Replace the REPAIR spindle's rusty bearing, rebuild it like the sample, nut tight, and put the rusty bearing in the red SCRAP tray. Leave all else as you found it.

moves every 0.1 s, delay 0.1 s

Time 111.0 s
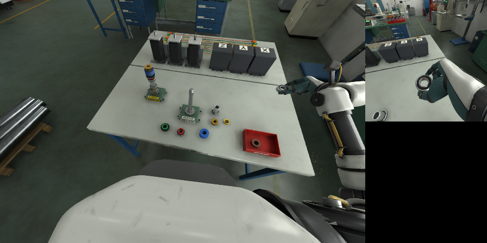C560 R620606356452577543567500575030t515516624i514576625m506545562r490543556l478542551e617592239

B482563520
B483563520
B483562520
B483559519
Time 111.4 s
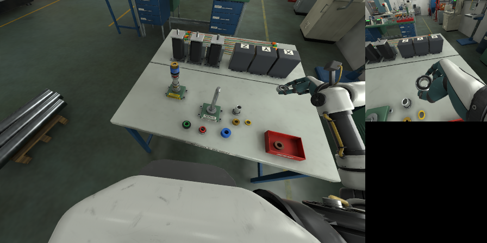C560 R620606356452577543567500575030t515516624i514576625m506545562r490543556l478542551e618592239

B484556518
B485552516
B486549515
B487544514
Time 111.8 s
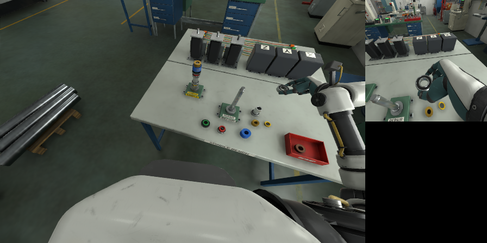C560 R621606356452577543567500575030t515516624i514576625m506545562r490543556l478542551e618592239

B490537512
B492532510
B493525508
B495518506
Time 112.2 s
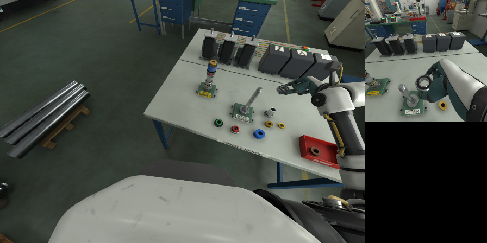C560 R621606356452577543567500575030t515516624i514576625m506545562r490543556l478542551e617592239

B497511504
hold
hold
hold
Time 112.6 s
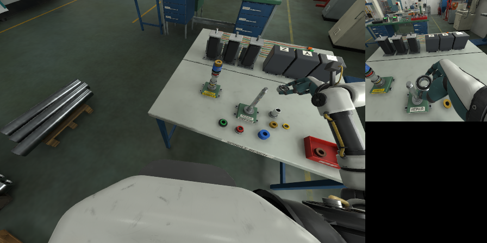C560 R621606356452577543567500575030t515516624i514576625m506545562r490543556l478542551e615592239

hold
hold
hold
R494497502
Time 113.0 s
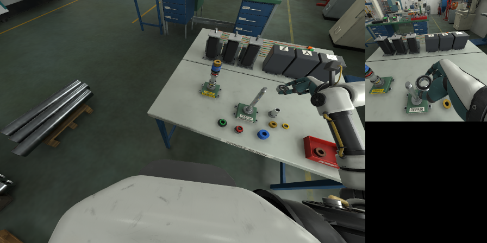C560 R620606356452577543567500575030t515516624i514576625m506545562r490543556l478542551e614592239

R490498506
R481497513
R474496519
R471498521
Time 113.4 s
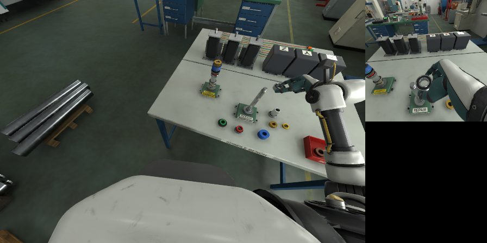C560 R615606360452577543567500575030t515516624i514576625m506545562r490543556l478542551e611597244

R474501518
R483505511
R491508505
hold
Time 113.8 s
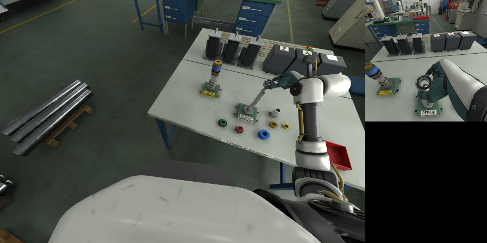C560 R607607366452577543567500575030t515516624i514576625m506545562r490543556l478542551e599607255

R499501499
hold
R498498499
hold
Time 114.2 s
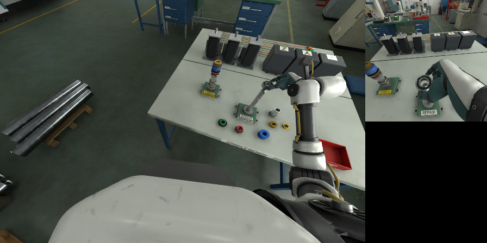C560 R607609366452577543567500575030t515516624i514576625m506545562r490543556l478542551e598608255

R499500499
R500505498
R501510498
R500514498
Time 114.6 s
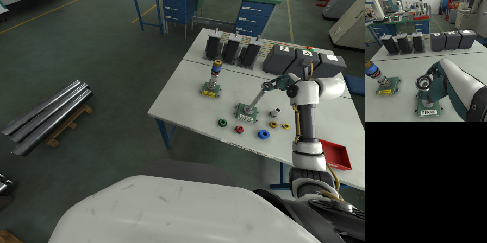C560 R607610366452577543567500575030t515516624i514576625m506545562r490543556l478542551e598608255

R499514499
R498514499
R498509500
hold
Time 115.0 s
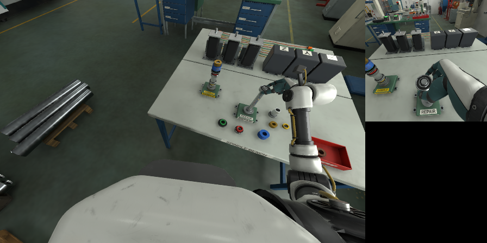C560 R607616366452577543567499575030t515516624i515576625m506545562r490543556l478542551e596610253

hold
hold
hold
R498505499
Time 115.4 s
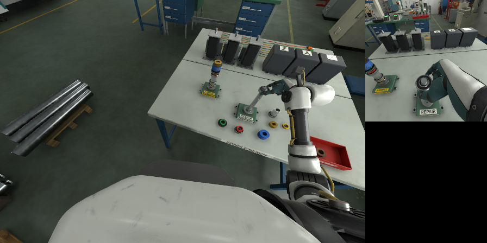C560 R607617366452577543567500575029t515516624i514576625m506545562r490543556l478542551e596611253

R498513499
R498523499
R498528500
R498526500
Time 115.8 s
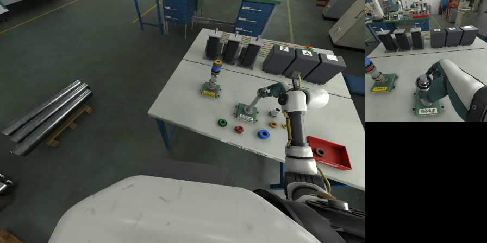C560 R607623366452577543567500575029t515517624i514576625m506545562r490543556l478542551e594612252

R498519500t501518497i503480496
Rt500506499i501493499
Rt500499500i500501500
Rt500497500i499503500
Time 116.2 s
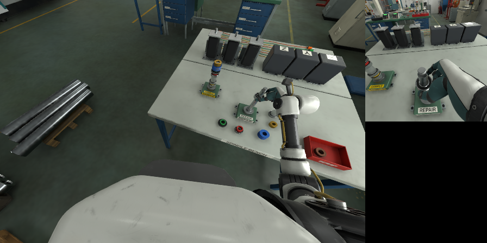C560 R607630366452577543567500575031t515516624i515577625m506545562r490543556l478542551e592614251

Rt500495500i499505500
Rt500492500i500508500m500499505r500498504l500498503
Rt500494500m500498507r500499503l500499503
Rt500497500i501503500m500499508r500498507l501498506
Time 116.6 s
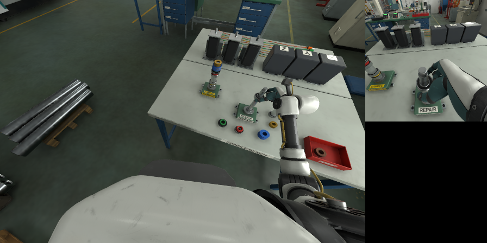C560 R607630366452577543567500575040t515510624i514584626m506544565r490542558l478541552e592614251

Rm500500507r500500504l501499503
R499497499t500501500m500500505r500499503
R499496499i500499500r500500502l500500502
Rr500500502
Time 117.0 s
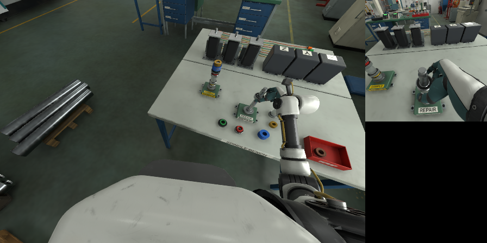C560 R607630366452577543567500575041t515508624i515586625m506544573r490541562l478540556e592614251

Rr500500502
Rr500500502l500500502
hold
Rr500499501
R501498497r500499501l501499501
R506499493
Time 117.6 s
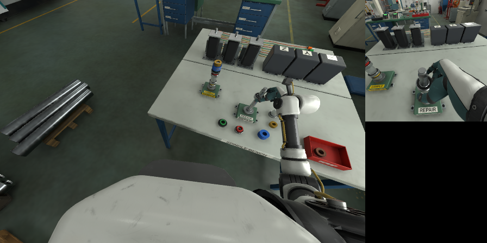C560 R607629366452577543567500575040t515509624i515585625m506543574r490541565l478540559e592614251

R514501486
R524503478
R532506472500502500500t500504500i500495500
R536509470500504500500
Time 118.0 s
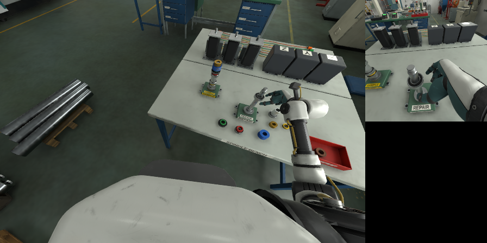C560 R615631360452577543567500574040t515509624i515585625m506543574r490540566l479539560e598611245

R539513471500508500500t500504500
R540517474500511500500t500501500
R542521476500515500500t501509499i501491499m500500499r500500498l500501498
R542523477500516500500t500503500i500495500m500500501r500501500l500500499
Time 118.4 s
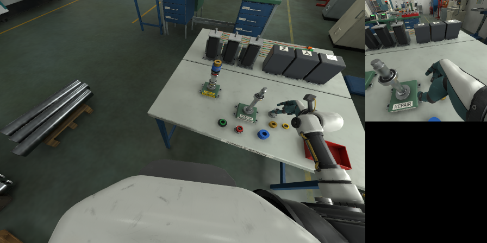C560 R631637349458577548575500566034t515513624i515580625m506543574r490540566l479539560e608602232

R543524477500517500500t501513498i501487498m500500498r500501498l500501498
R544525477500517499500t500497500i500505500m500500501r500500501l500500501
R542523478500517499500
R538522480500516500500
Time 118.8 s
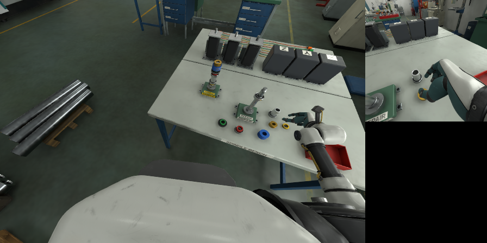C560 R649647340470577557588500547024t515520624i516573625m506543573r490540565l479539559e609600227

R531518483500513500500
R522512489500509499500
R512505494500505499500
hold
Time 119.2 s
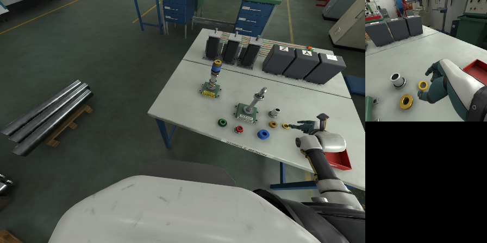C560 R661654334479577561595500533032t515515624i515579625m506543574r490540566l478539559e607603228

R499499499500501500500
hold
hold
R500503502
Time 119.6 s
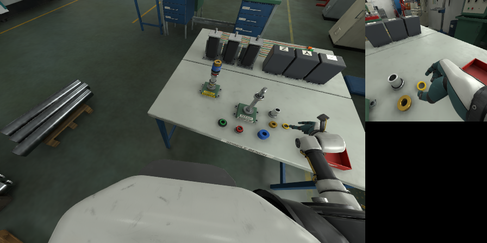C560 R662654334480577561595500531032t515515624i515579625m506543574r490540566l478539559e606603228

R502509505
R504518509
R504524512
R502526512
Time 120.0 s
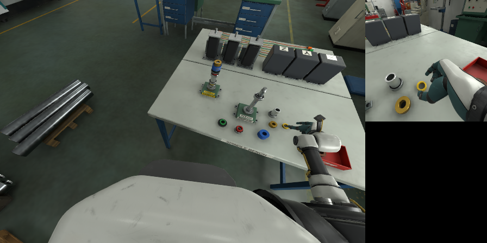C560 R663660336480577561595500531032t515515624i515579625m506543574r490540566l478539559e604606233

R499524510
R498519507
R497514504
R498507501
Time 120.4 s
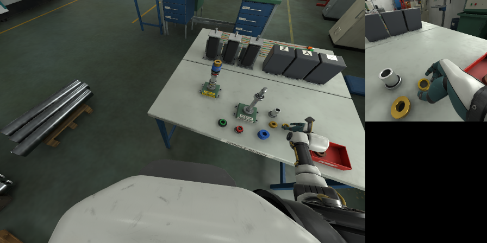C560 R664669340480577561595500531032t515515624i515579625m506543574r490540566l478539559e598611243

hold
hold
Rt499507500i500495500
Rt499513500i500489500
Ri500489500
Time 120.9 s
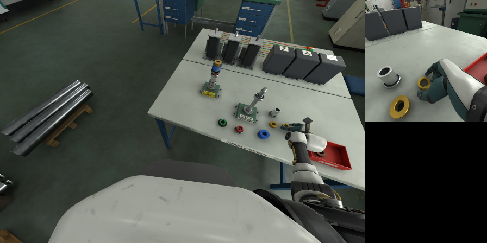C560 R664671340480577561595500531031t516515624i515579625m506543574r490540566l478539559e597611245

Rt499506500
Rt499503499m500500499r500500499l500500499
Rt500510497i501489497m500500497r500500497l501500497
Rt500515496i502485496
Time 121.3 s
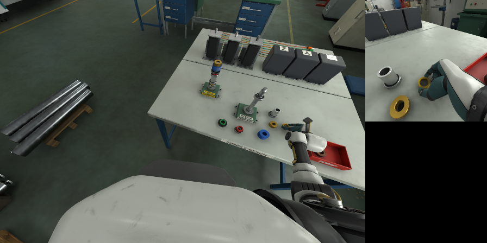C560 R664671340480577561595500531020t516523625i515572626m506543574r490540566l478539559e598611245

Rm500500497r500500497
R498498500t500512498i501490498m500500497r500500497l501500498
Rt499507499i500494499m500500497l501500498
Rm500500497r500500497l500500498
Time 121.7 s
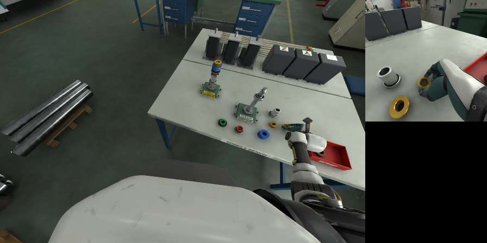C560 R664671340480577561595500531018t516524624i516570625m506543570r490540562l479539556e597611245

Rm500500497r500500497l500500498
R498495500t500507499m500500497l500500498
R498488500
R498476500m500501498r500501499l500501499
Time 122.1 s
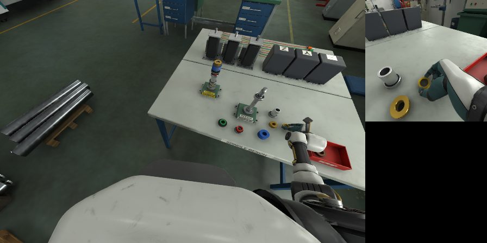C560 R664670340480577561595500531019t516523624i515571625m506544566r491540559l479539553e597611245

R496463501500499500500
R490454503500497500500
R483450507500495500500t501509498i501492498m500501498r499501499l500501499
R476451510500493500500t501511498i501490498
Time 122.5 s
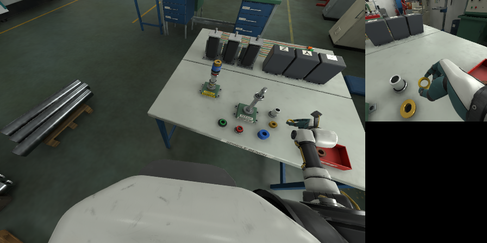C560 R661656341479577560594500533019t516523624i515571625m506545565r491541558l479540553e602608238

R470452513500491500500t501513497i501488497r499501499l500501499
R467454515500490500500t501514497i502487497r500501499l500501499
R466454516500489500500t501516496i502485497
R466454516500489500500i502484496r500501499
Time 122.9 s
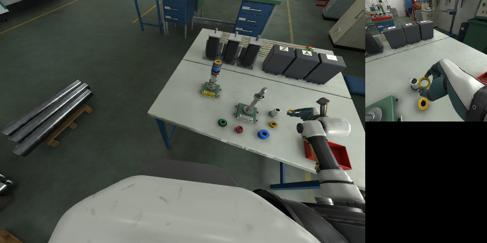C560 R650638347472577558590500544019t516524624i515571625m506545563r490542557l478542551e608601233

R466454515500489500500t501517496r500501499
R465454516500489500500
R465456516500490501500t501515497i502485497
R463458517500490501500t501513497i502487497
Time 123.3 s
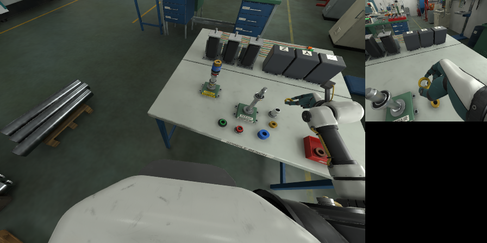C560 R637621353464577553582499557019t516524624i514570625m506545563r490543556l478542551e612596234

R461462518500489500500t501515497i503485497
R458470520500489500500t501513497i503487497
R455477521500490500500t500508498i501492498
R457486520500491500500t500507499i500493499
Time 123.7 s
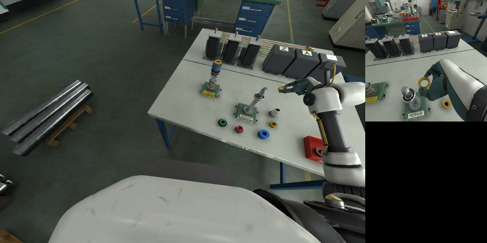C560 R621607360457577547574500568019t516524624i516571625m506545563r490543556l478542551e610598243

R462496517500492500500
R473506512500495500500i501493499
R485512506500497500500
R495511501
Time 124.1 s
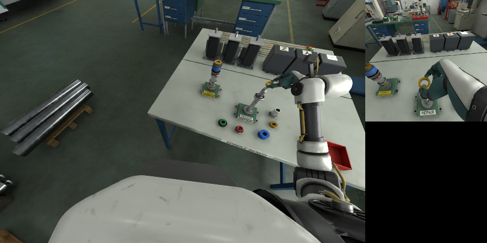C560 R609606365453577543567500574020t515523625i515571625m506545563r490543556l478542551e600606255

R499506499
hold
hold
hold
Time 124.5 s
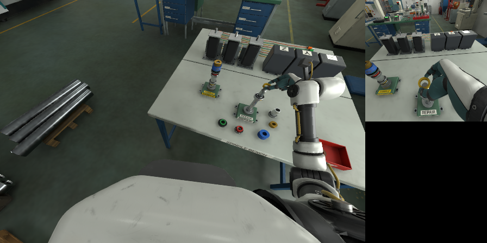C560 R607610366452577542566500575020t515523625i515571625m506545563r490543556l478542551e598608255

R499502499
R499507498
R499513498
R499514499
R499514499
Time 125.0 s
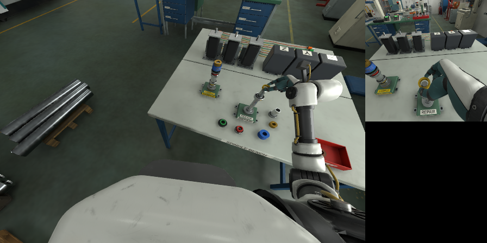C560 R608613366452577543566500575020t515523625i515571625m506545563r490543556l478542551e597609254

R498511499
R498506499
hold
hold
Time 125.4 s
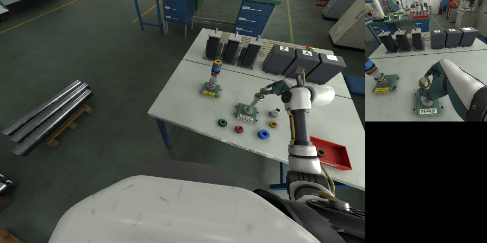C560 R607618366452577543566500575020t515524625i515571625m506545563r490543556l478542551e596611252

hold
R499502500
R499507500t502508498m500500501r500500501
R499513500
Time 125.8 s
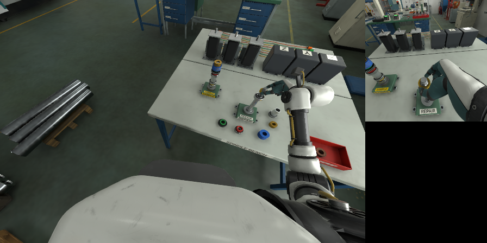C560 R607618366452577542566500575020t515524625i515571625m506545563r490543556l478542551e596611253

R498515499
R498514499
R499510500
hold
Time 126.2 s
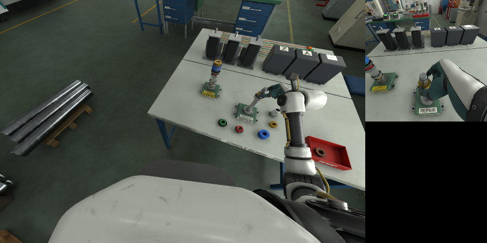C560 R607624366452577542566500575019t516524624i515571625m506545564r490543557l478542551e594613252

hold
R498498499
hold
hold
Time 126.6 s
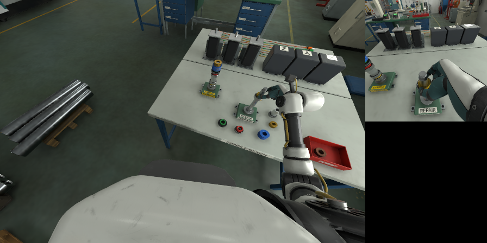C560 R608626366452577542566500575019t516524624i515571625m506545564r490543557l478542551e593613252

R499503499502500499500t500511498i502488498
R500509498503500498500t500512497i502487497m500500499r500500499
R500514498502500498500t500513497i502487497
R499520499t499516496i501484496
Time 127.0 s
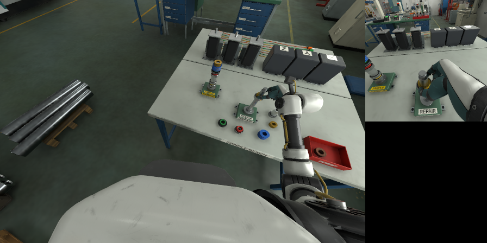C560 R608626366453576545566497575019t517524624i516571625m506545564r490543557l478542551e593614250

R499525499t498519495i501481495
R499531499t498522494i502478494
R499535500t498524493i502476493
R499536500t497526492i502473491
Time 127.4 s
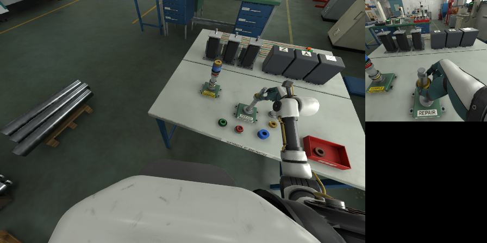C559 R609630367454576547566494575018t521525624i516571625m506545563r490543556l478542551e593615251

R498536500t497528491i502472491
R498537500
R498540499
R498540499
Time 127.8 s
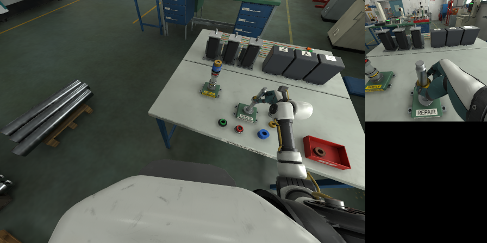C559 R609635367455575548566492575018t523524624i515569625m506545563r490543556l478542551e591616251

R498534500
R498525498
R497532498497501500500
R497538498497501499500
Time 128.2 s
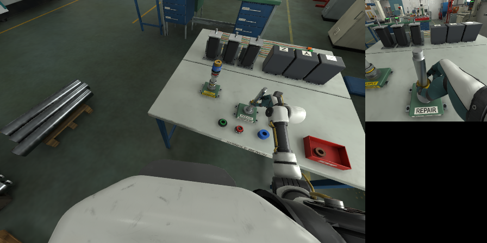C559 R609643367454575547566493575019t523523624i515568625m506545563r490543556l478542551e588618250

R497541498498500498500
R497539498500500497500
R497535498502500496500
R497530498502501496500
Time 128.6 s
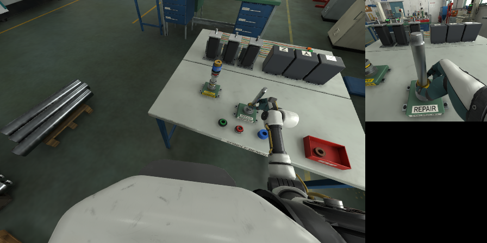C560 R609651367457575550566489574018t524523624i515568625m506545563r490543556l478542551e585620250

R497525498500501497500
hold
R497522499
hold
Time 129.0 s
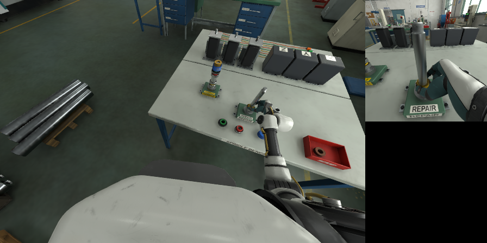C559 R609653367461574554566481573018t526523624i515568624m506545563r490543556l478542551e583622249

hold
R497524499
R497527499
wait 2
R497523499493500503500t494522494i503481494
R498519500491500505500t498508499i501493499
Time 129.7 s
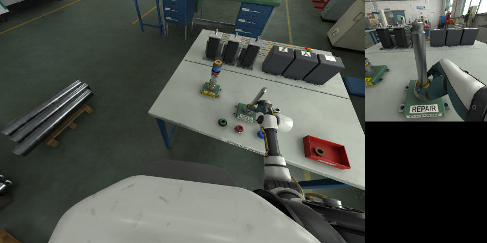C559 R610653368461574555565481573018t526523624i515568624m506545563r490543556l478542551e583622250

R498514500490500506500t500499500i500501500
R497508500490500506500t500497500i499504501
R496504499490500506500t500497499i498507501
R497499499491500506500t495485500i498521502m500499505r500500503l501498502
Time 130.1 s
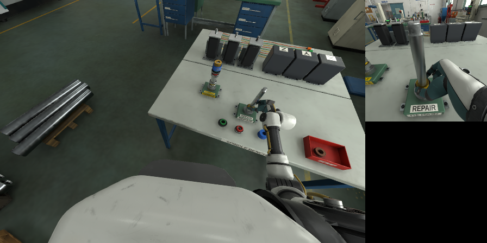C560 R609653367457576549566490574021t526520625i516567624m506545563r490543556l478542551e584620250

R499493497493500504500t492485500i498525501m500500506r500499504l500499503
R503488495t491489500i498528500m500500506r500498507l501498506
R513486488499500501500t494497500i500508500m500500506r500499504l500499504
R523489478i501497500m500499505r500500504
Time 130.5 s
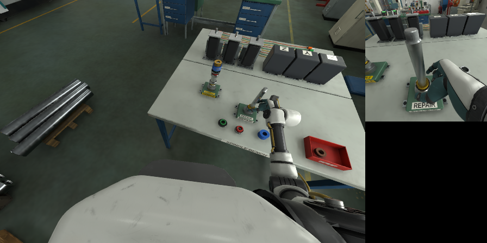C560 R609651364453577543567499575047t519506625i514591625m506545568r490541560l478540554e586619249

R533493474500503500500t498501500i501492501m500499504r500500502l500500502
R539495476500507500500
R540498484500513500500r500500502
R540500492500517500500m500500501r500500502l500500502
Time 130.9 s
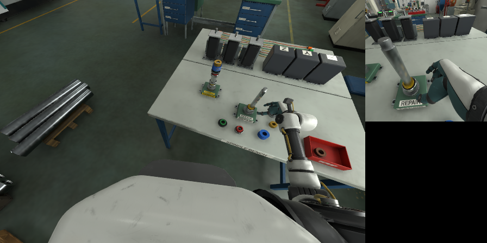C560 R621648356454577545570500572044t516507624i515587625m506544574r490541564l478540558e597613241

R537502499500519500500
R535503503500520500500r500499501
R533504504500520499500
R532504504500519499500
